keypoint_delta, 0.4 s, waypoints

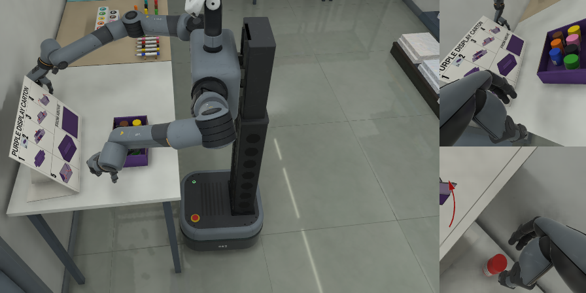R -763 1084 1225, 1 100 1, -95 1 -32, 52, tips 17 12 124, 27 81 125, 6 81 125, -13 40 66. L -372 1038 756, -1 100 1, 77 1 -63, 52, tips 16 -12 124, 27 -81 125, 6 -81 124, -13 -40 66. Base. Camera 1989, 1 76 65, 100 -2 0

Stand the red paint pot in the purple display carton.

R499518497490500497507500502t500505500i500495500m500495500r500500500 L500500500503500497496500503t500500500i500500500r500500500 B500500500
